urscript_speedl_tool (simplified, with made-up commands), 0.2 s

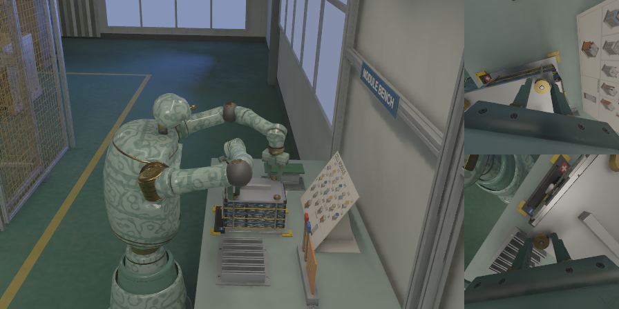R 28 970 1663, 0 100 0, 60 0 80, 38. L 209 968 1824, 0 100 0, 88 0 -48, 38. Base. Camera 1155, 1 43 90, 100 -2 0

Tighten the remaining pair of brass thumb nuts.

right: speedl(in_tool([0.002, -0.001, -0.001, -0.01, 0.00, -2.24]), a=5)
right: rq_move(167)
left: speedl(in_tool([0.000, 0.000, 0.000, 0.00, 0.01, -2.26]), a=5)
left: rq_move(167)
set_base([0.000, 0.000, 0.00])
